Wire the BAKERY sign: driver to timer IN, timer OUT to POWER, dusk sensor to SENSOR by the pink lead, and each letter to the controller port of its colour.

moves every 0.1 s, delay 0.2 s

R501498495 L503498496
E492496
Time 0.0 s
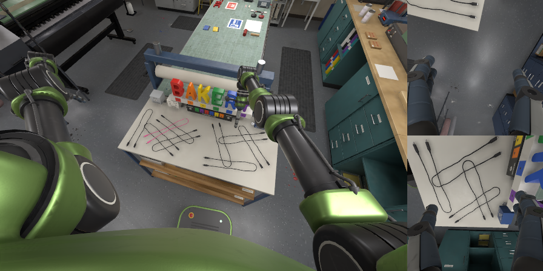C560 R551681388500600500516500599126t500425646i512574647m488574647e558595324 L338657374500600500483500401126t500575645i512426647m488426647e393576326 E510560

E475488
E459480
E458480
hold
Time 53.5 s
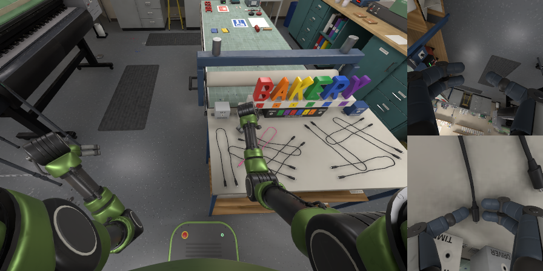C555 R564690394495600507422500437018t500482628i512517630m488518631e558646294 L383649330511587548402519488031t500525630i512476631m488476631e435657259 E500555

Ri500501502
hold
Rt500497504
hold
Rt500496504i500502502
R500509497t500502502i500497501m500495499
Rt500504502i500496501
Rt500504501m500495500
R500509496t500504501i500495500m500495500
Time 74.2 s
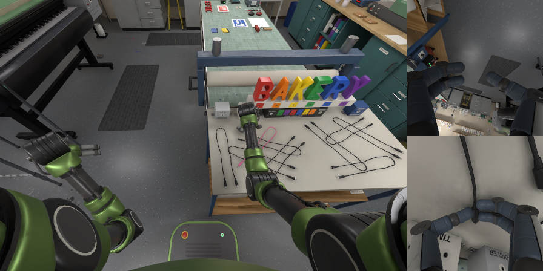C555 R564690395494600507425500434004t500489626i512510628m488510630e558646294 L383649330511587548402519488031t500525630i512476631m488476631e435657259 E500555

Rt500508496i500494497m500491495
Ri500493497
R501499499t500509495m500490495
hold
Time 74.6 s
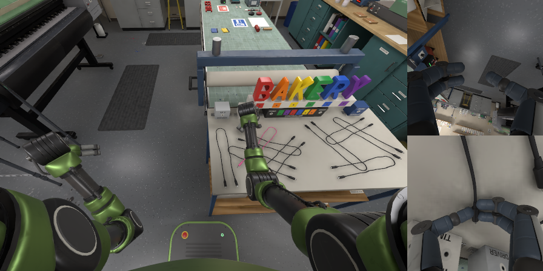C555 R564690395494600507425500434004t500489627i512510629m488511631e558646294 L383649330511587548402519488031t500525630i512476631m488476631e435657259 E500555

Rt500510494i500492496m500489494
hold
R500500499
Rt500505497i500496498m500494496
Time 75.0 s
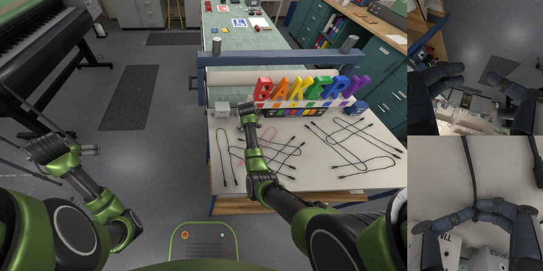C555 R564690395494600507425500434003t500490627i512510629m488510631e558646294 L383649330511587548402519488031t500525630i512476631m488476631e435657259 E500555

R500500499t500498501i500502501m500501499
Rt500493503i500506502m500505500
Rt500493503i500506502m500506500
Rt500494502i500506501
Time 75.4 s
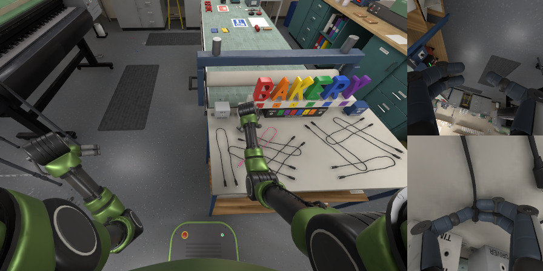C555 R564690395494600507425500434006t500488627i512511629m488512631e558646294 L383649329511587548402519488031t500525630i512476631m488476631e435657259 E500555

Rt500495502m500502500
Rt500496502i500503501
Rt500503501i500496500m500495500
Rt500504501
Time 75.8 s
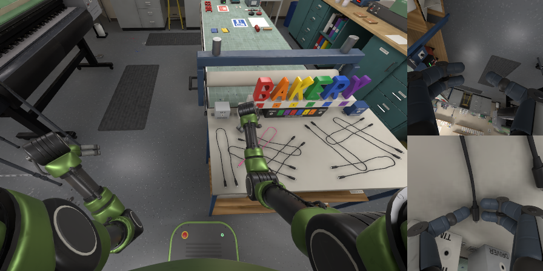C555 R564690395494600507425500434016t500483629i512517630m488516631e558646294 L383649330511587548402519488031t500525630i512476631m488476631e435657259 E500555

Ri500495500m500495500
Rt500505500i500495500m500495500
Rt500505500i500495500m500499500
Rt500499500i500495500
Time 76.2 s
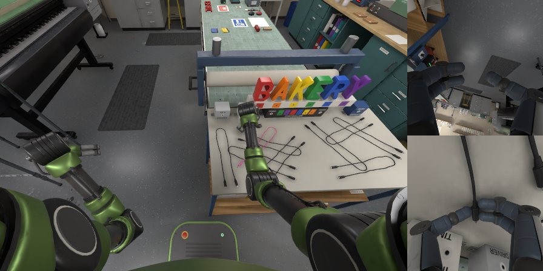C555 R564690395494600507425500434008t500487629i512512631m488512631e558646294 L383649330511587548402519488031t500525630i512476631m488476631e435657259 E500555

Rt500505497i500496498m500495497
Rt500514490i500489493m500487493
Rt500521483i500484489m500482489
Rt500521483i500483489m500482489
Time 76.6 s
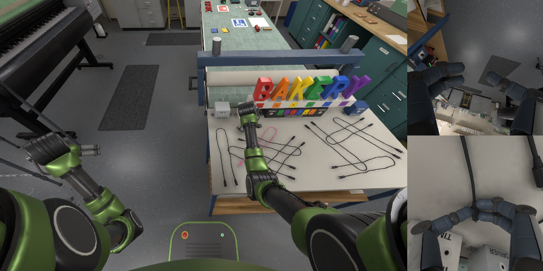C555 R564690395494600507425500434005t500488629i512509631m488511631e558646294 L383649330511587548402519488031t500525630i512476631m488476631e435657259 E500555

Rt500519486i500484490
Rt500516489m500483490
Rt500516488m500482489
Rt500517488
hold
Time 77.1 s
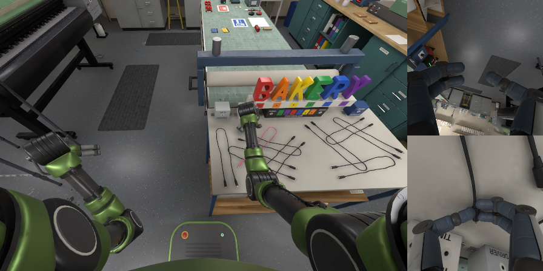C555 R564690395494600507425500434001t500492626i512509630m488510631e558646294 L383649330511587548402519488031t500525630i512476631m488476631e435657259 E500555

hold
R501501498
R500501497t500510494i500491494m500489493
R500501496t500497501i500502499m500500498
R500500497t500493504i500505501m500504500
R501493498t500483504i500515501m500514500
R501485499t500482503i500516500m500516500
R501477501t500484501i500512500m500511500
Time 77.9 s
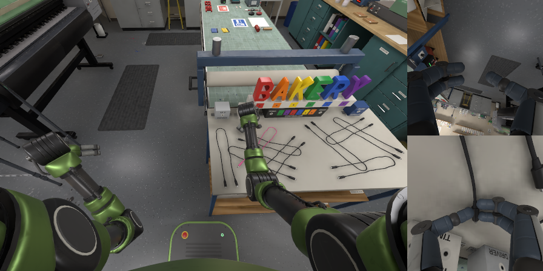C555 R564690395494600507425500434006t500489627i512511630m488512630e558646293 L383649329511587548402519488031t500525630i512476631m488476631e435657259 E500555

R500475501t500496500i500504500m500504500
R500481501t500502499m500499500
Ri500499500m500499500
Ri500499500
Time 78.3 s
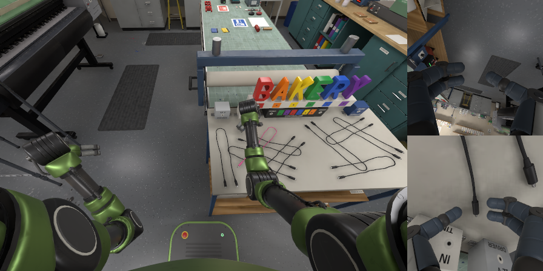C555 R564685395494600507425500434037t500471630i512526630m488525630e558646294 L383649329511587548402519488031t500525630i512476631m488476631e435657259 E500555

Rt500501500i500499500
hold
hold
R500507498500501501500t500505500i500495500m500495500
R500515498499502501500
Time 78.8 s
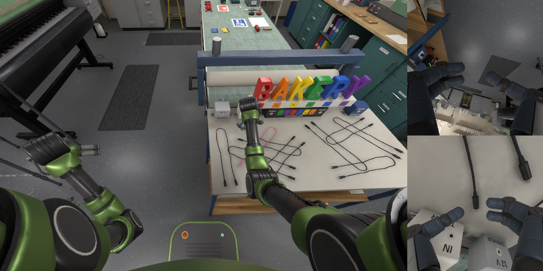C555 R564682395494600507425500434033t500475629i512524631m488524630e557645295 L383649329511587548402519488031t500525630i512476631m488476631e435657259 E500555

R500519497t500505500i500495500m500495500
R501517498500502500500t500502499i500498499m500499499
R501512499t500509495i500493497m500493497
R501509499t500503499i500497499m500498499
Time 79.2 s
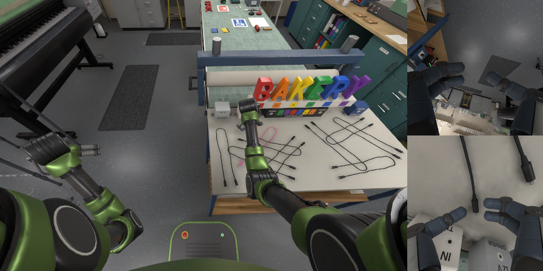C555 R564685395494600506424499435024t500479629i512520631m488520630e558645295 L383649329511587548402519488031t500525630i512476631m488476631e435657259 E500555

R500505499t500508496i500494498m500494498
Rt500497503i500502502m500501502
hold
Rt500500503i500498502m500499502
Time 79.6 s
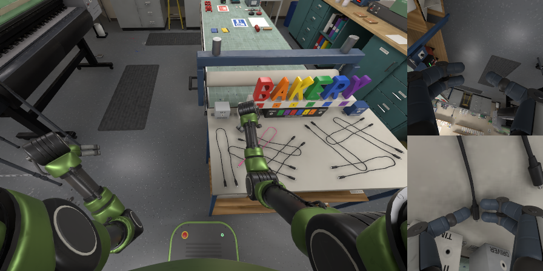C555 R564689395494600506424499436014t500485627i512515629m488516629e558646294 L383649329511587548402519488031t500525630i512476631m488476631e435657259 E500555

Ri500496501m500496501
Rt500504500i500495500
Rt500504500i500495500m500495500
Rt500504501i500495500m500495500
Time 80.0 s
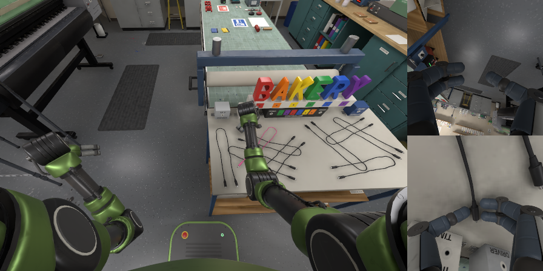C555 R564689395494600507424500436013t500485629i512514631m488515631e557646294 L383649329511587548402519488031t500525630i512476631m488476631e435657259 E500555

Rt500504501i500495500m500495500
Rt500501500i500499500m500499500
Rt500508494i500494496m500494496
Rt500517486i500488491m500487491
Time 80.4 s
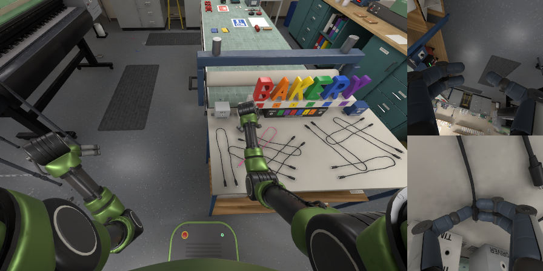C555 R564689395494600507424500435006t500488630i512510631m488511631e557646294 L383649329511587548402519488031t500525630i512476631m488476631e435657259 E500555

Rt500521481i500483488m500482488
Rt500520484i500483489
Rt500518486
hold
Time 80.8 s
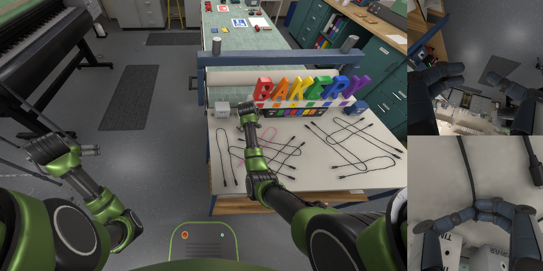C555 R564689395494600506424500436001t500491626i512509630m488511631e557646294 L383649329511587548402519488031t500525630i512476631m488476631e435657259 E500555

Rm500481488
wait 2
R501496499
R501493499
R501488499
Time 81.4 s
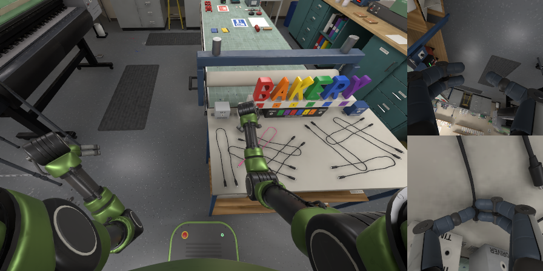C555 R564689395494600506424500436001t500491626i512509630m488511631e557646294 L383649329511587548402519488031t500525630i512476631m488476631e435657259 E500555

R500484499
R501483499499505500500
R501484500498510501500
R502487501496520501500
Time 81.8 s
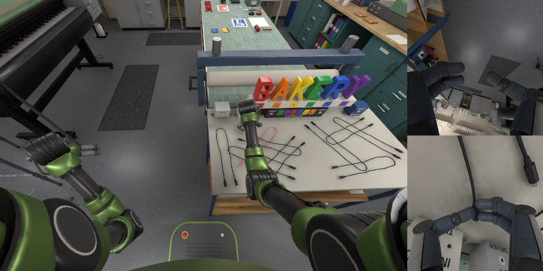C555 R564686394494600507423500436001t500491626i512509630m488511631e557646294 L383649329511587548402519488031t500525630i512476631m488476631e435657259 E500555

R502490501495529502500
R503493501494535502500
R504494502494537502500
R504496502495532501500
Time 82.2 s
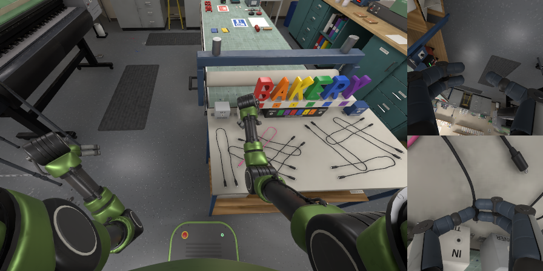C555 R564682395494600504411496454001t500491626i512509630m488511631e557643299 L383649329511587548402519488031t500525630i512476631m488476631e435657259 E500555

R503498502496526501500
R502499501497516501500
hold
R501499499499503500500
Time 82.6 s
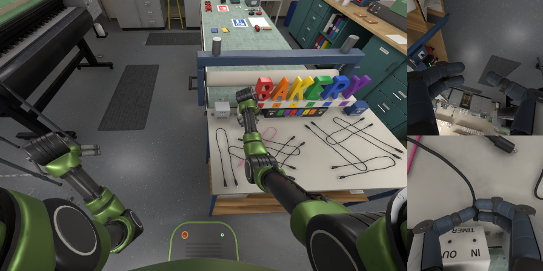C555 R565681396493600501401493487001t500491626i512509630m488511631e556637306 L383649329511587548402519488031t500525630i512476631m488476631e435657259 E500555

hold
hold
hold
R499499509502500500500
R499499518503501500500
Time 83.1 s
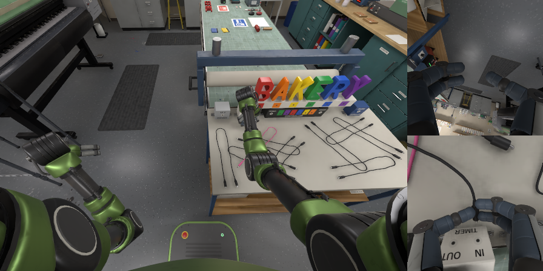C555 R565681396493600500401493491001t500491626i512509630m488511631e556635308 L383649329511587548402519488031t500525630i512476631m488476631e435657259 E500555

R498499525504501500500
R499499526504501500500
R499499523
R500499518
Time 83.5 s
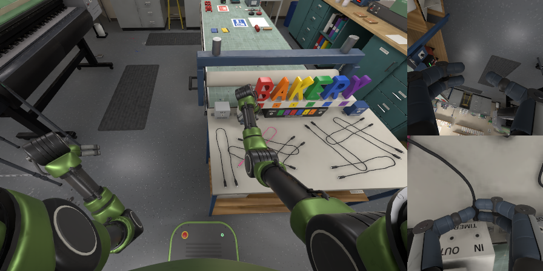C555 R565681400493600502401493492001t500491626i512509631m488511631e556632311 L383649329511587548402519488031t500525630i512476631m488476631e435657259 E500555

R500499513
R500498510
R500498508
R500498508
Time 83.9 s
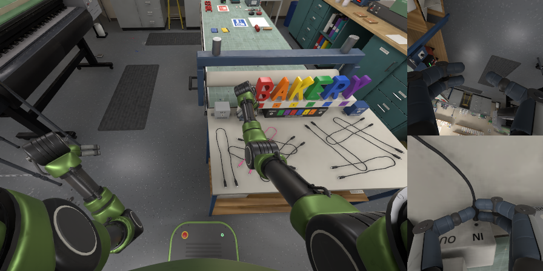C555 R565681406493600505401493492001t500491626i512509631m488511631e556627316 L383649329511587548402519488031t500525630i512476631m488476631e435657259 E500555

R499498509
R499497509
R499498508
R500498506
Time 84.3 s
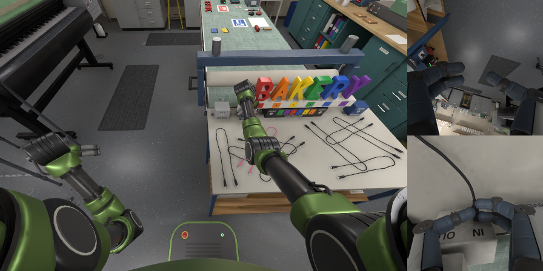C555 R564681410493600505401493492001t500492626i512509631m488511631e556623319 L383649330511587548402519488031t500525630i512476631m488476631e435657259 E500555

hold
hold
hold
R500499502
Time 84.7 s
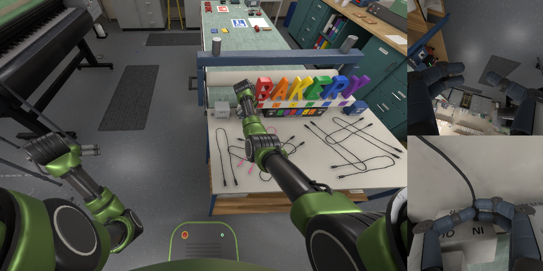C555 R564681411493600504401493492001t500492626i512509631m488511631e556622321 L383649330511587548402519488031t500525630i512476631m488476631e435657260 E500555

R500500499i500483488
R500500498t500512491i500488491m500487491
Rt500501499i500499497m500497497
Rt500492503i500507499m500505499
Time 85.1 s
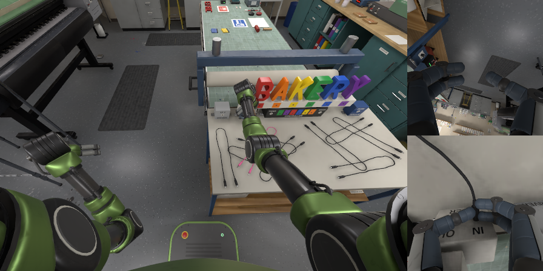C555 R565681410493600505401493492001t500492626i512509631m488511631e556623320 L383649330511587548402519488031t500525630i512476631m488476631e435657259 E500555

Rt500490504i500508500m500506500
Rt500490504i500508501m500507500
Ri500504501m500504500
Rt500499500m500501500
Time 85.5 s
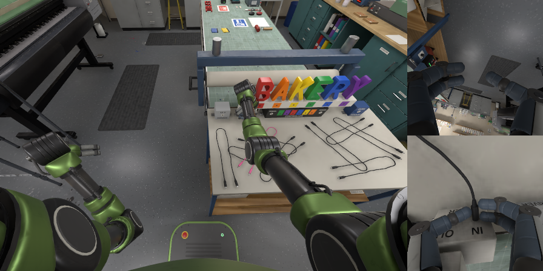C555 R564681410493600505401493492013t500484629i512514630m488515630e556623319 L383649329511587548402519488031t500525630i512476631m488476631e435657259 E500555

hold
hold
Rt500501500
hold
hold
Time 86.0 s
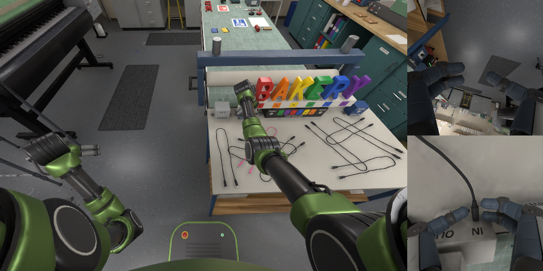C555 R564681410493600505401493492018t500482630i512517631m488517630e556624319 L383649329511587548402519488031t500525630i512476631m488476631e435657259 E500555

R501490495
R501481491500499501500t500496500i500504500m500504500
R500476480500490501500t500493500i500507500m500507500
R498477468500480502500
R496483458501469502500
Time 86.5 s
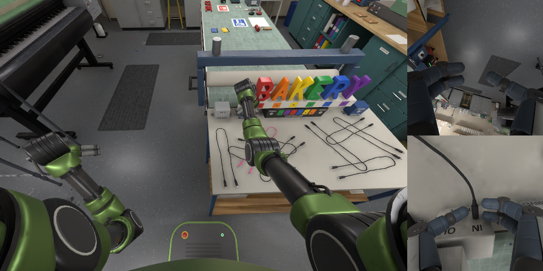C555 R565678408492600505401493492021t500480630i512518631m488518630e556625318 L383649329511587548402519488031t500525630i512476631m488476631e435657259 E500555

R494488454501463502500
R492495453502459501500
R491499454502458501500
R490504455503457500500
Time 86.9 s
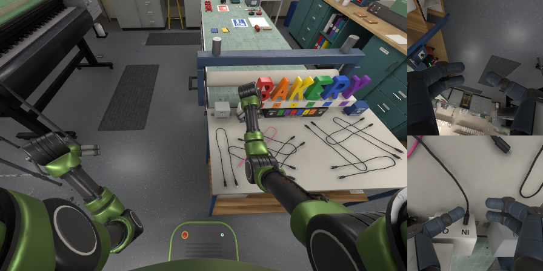C555 R563673396489599503409491461031t500475630i512524631m488524631e557637306 L383649329511587548402519488031t500525630i512476631m488476631e435657259 E500555

R490507457504458499500
R491512459505458498500
R491516463505460497500
R494520471505467497500
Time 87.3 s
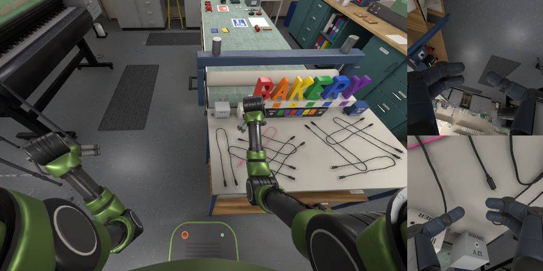C555 R560674382489599501436493424031t500475630i512524631m488524631e558648290 L383649329511587548402519488031t500525630i512476631m488476631e435657259 E500555

R495521479504476498500
R498516488503486499500
hold
hold
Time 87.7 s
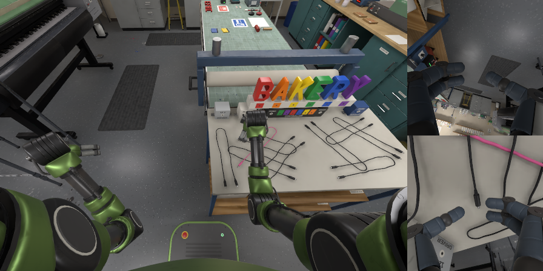C555 R558680374491600502466499406031t500475630i512524631m488524631e559654276 L383649330511587548402519488031t500525630i512476631m488476631e435657259 E500555

hold
hold
R501508499500499500500t500505500i500496500m500496500
R501515500i500495500m500495500
R501519500t500505500i500495500m500495500
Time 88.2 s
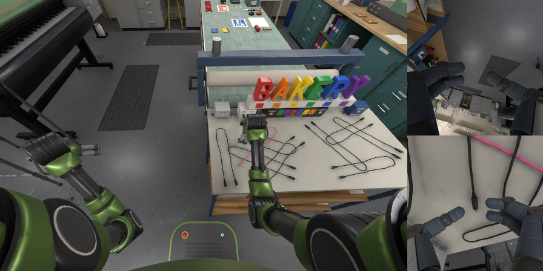C555 R558682373491600503470500405031t500475630i512524631m488524631e559655273 L383649330511587548402519488031t500525630i512476631m488476631e435657259 E500555

R500517500500499500500t500503498i500498499m500498499
R500513499t500509495i500494497m500494497
R500510499t500503498i500498499m500498499
Rt500506498i500495499m500495499
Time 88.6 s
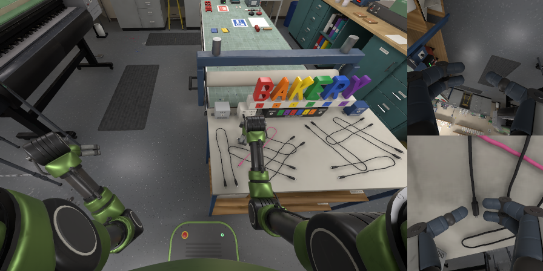C555 R558687373491600502471500404021t500481629i512519630m488519630e559656272 L383649330511587548402519488031t500525630i512476631m488476631e435657259 E500555

Rt500496503i500501502m500501502
hold
Rt500501502i500498501m500498501
Rt500504501i500496500m500496500
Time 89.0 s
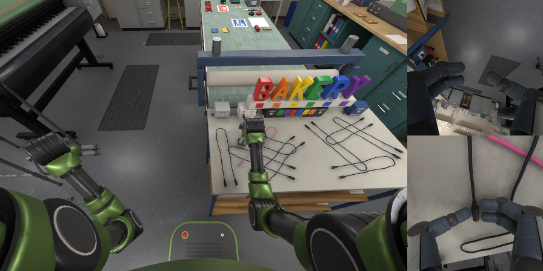C555 R558689373491600502471500404012t500486627i512515629m488515629e559656271 L383649330511587548402519488031t500525630i512476631m488476631e435657259 E500555

Ri500495500m500495500
Rt500505500i500495500m500495500
Rt500505500i500495500m500496500
Rt500499500i500495500m500501500
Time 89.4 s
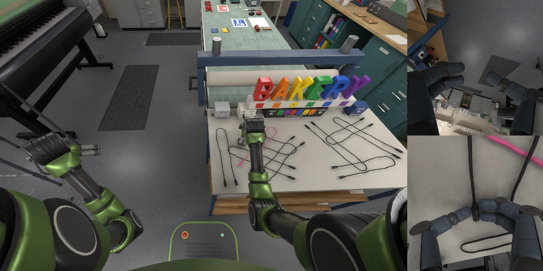C555 R558689373491600502471500404009t500487629i512513630m488513630e559656271 L383649330511587548402519488031t500525630i512476631m488476631e435657259 E500555

Rt500504497i500497498m500497498
Ri500497498
Rt500505498m500496499
hold
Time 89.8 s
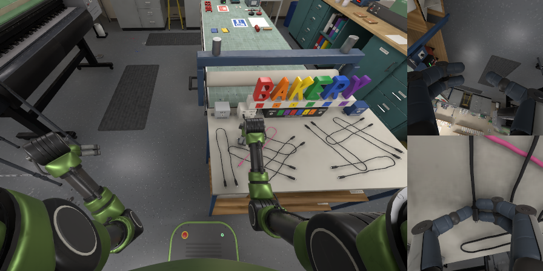C555 R558689373491600502471500404006t500488630i512509631m488512630e559656271 L383649330511587548402519488031t500525630i512476631m488476631e435657259 E500555

hold
hold
hold
hold
